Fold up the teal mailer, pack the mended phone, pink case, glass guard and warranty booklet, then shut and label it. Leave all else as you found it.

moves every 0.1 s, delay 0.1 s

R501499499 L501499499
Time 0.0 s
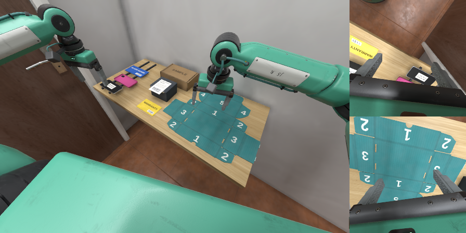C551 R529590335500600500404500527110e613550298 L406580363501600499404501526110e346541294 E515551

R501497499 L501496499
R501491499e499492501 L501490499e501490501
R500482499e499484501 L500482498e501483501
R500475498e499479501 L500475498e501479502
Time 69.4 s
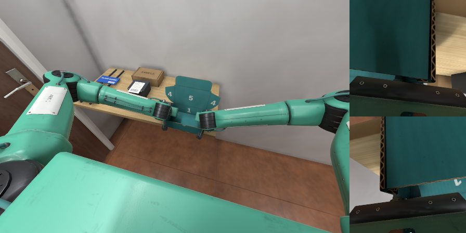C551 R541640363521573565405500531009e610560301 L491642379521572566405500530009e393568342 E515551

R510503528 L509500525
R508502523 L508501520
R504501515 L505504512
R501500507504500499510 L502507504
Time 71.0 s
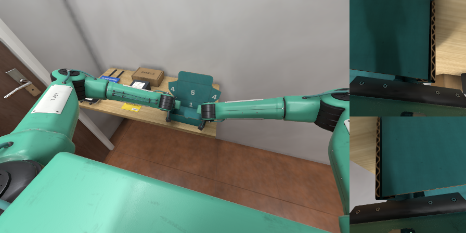C551 R544641375520573565405499530019e608560302 L495642390521573566405500530009e398569344 E515551

R503502500504501498505 L503507501503502499500
R503496498
R501489493503501499505 L503507501
R497478484503501499500
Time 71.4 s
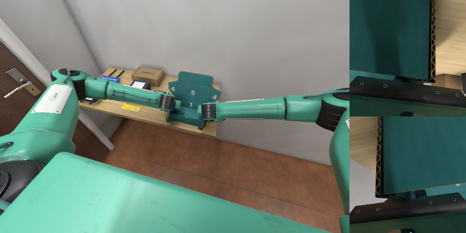C551 R545641374521573565405500531024e609560301 L495642390521573565405500531009e398568343 E515551

R493469477502502500500
R493467477500506502500
R496467483498511504503
R498466491497518506500
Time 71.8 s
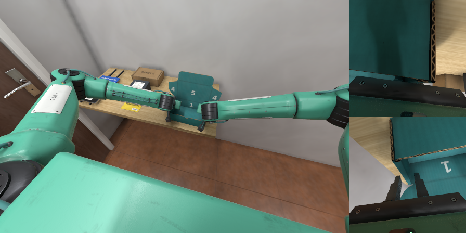C551 R542629365524572565406499535029e611554300 L495642390522573565405500532009e398568343 E515551

R500465498495524508504
R501465500494526509500
R501465501494527509504
R501466502495527510500
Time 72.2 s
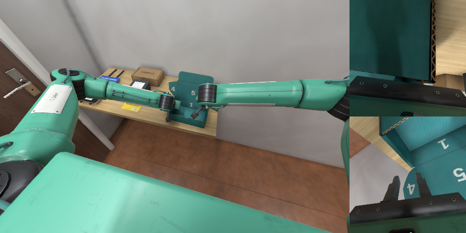C551 R542614363534579551423492563036e608548301 L495642390522573565405500532009e398568343 E515551

R501467503495527510503
R500468506494527510500
R499470510494528509503e484489507
R499473514494527509500e480480507
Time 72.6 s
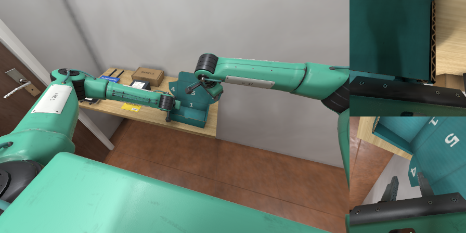C551 R542600365538588529456490589043e603545304 L495642390522572565405500532009e398568343 E515551

R498474518494527510500e478479507
R498474521495527510500e476479507
R497476523495527510504e474486508
R496476524495527509500
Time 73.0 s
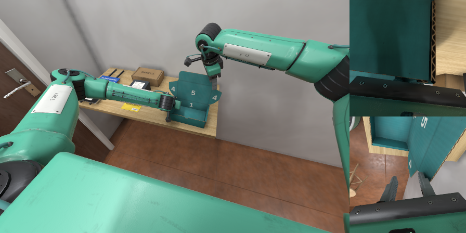C551 R541588372531595505498495600046e594536307 L495642390522572565405500532009e398568343 E515551

R497479522495525509500e471496509
R498487514497515506500e481494504
R500495504500505502500e493498502
hold
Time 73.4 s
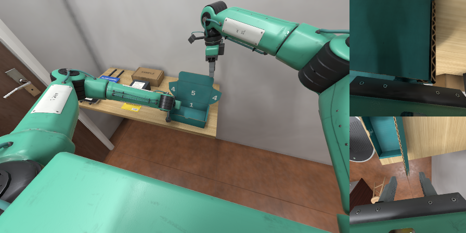C551 R539580380518598490531504595050e584533310 L496642390522572565405500532009e398568343 E515551

hold
R502500500500500500500
hold
R497507502
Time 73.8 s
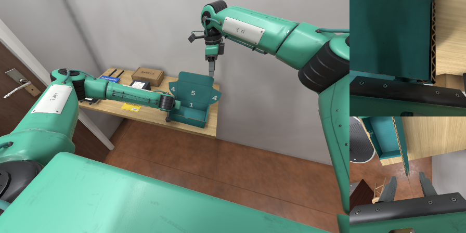C551 R539580380518598490532504595050e584533310 L495642390522572565405500532009e398568343 E515551

R490519504
R485527506500500500491
R484529507
R487523506501500499488
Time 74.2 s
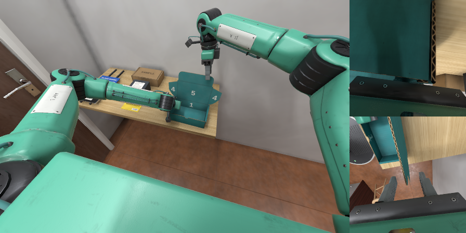C551 R536586382518598490532504595044e580537312 L495642390522572565405500532009e398568343 E515551

R492515503502500499500
R497507503505500498483
R501503502509500496500
R503501505514500493493
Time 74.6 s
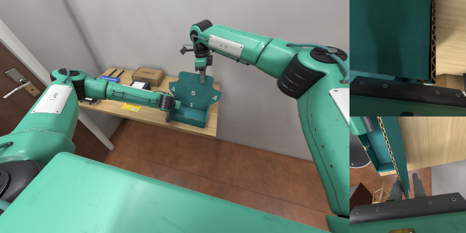C551 R532594384520598493532500595015e577540313 L496642390522572565405500532009e398568343 E515551

R504502509518500491500
R506504514520501489500
R507508519522501488500
R508513523522502488500
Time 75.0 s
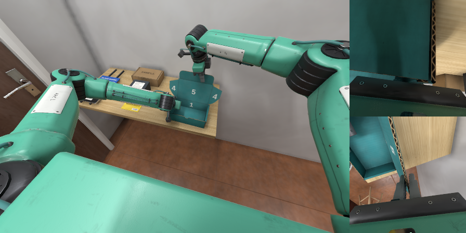C551 R533595388533593516531473591007e579536312 L495642390522573565405500532009e398568343 E515551

R509517525522502488500
R508520524522502488500
R507521521522503489500
R506520516522503489500
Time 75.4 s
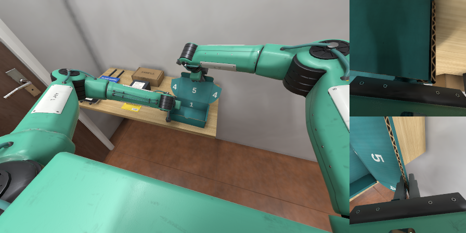C551 R536600398549576543526441576007e576537313 L495642390522572565405500532009e398568343 E515551

R505518512522503489500
R503517508522504490500
R502515505522504490500 L501507501
R501511501515503493500
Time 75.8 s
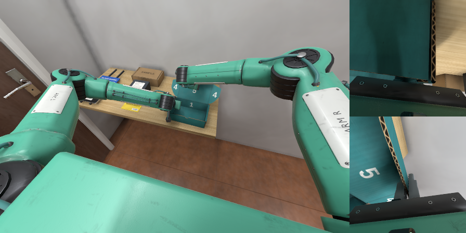C551 R538607404562550560518416551005e569542315 L496642390522573565405500532009e398568343 E515551

hold
hold
R501500500500500500500 L501500500500500500500
R501500500
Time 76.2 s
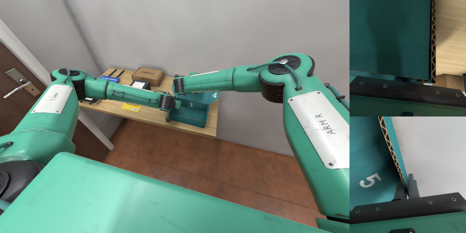C551 R538609405566537565513409539005e566545316 L496642390522573565405500532009e398568343 E515551

hold
hold
hold
R499499495494499503500 L500503499502500500500
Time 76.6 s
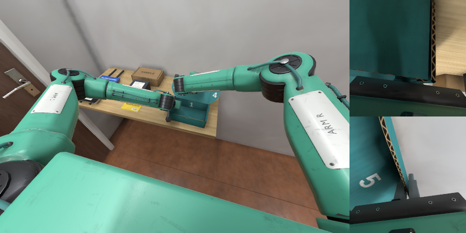C551 R538609404566537565513409539006e566545315 L495642390522573565405500532009e398568343 E515551

R498496492487498506500 L500507500503500499500
R497493491483497508500
R497490491482497508500
R497486488481497509500 L500505500
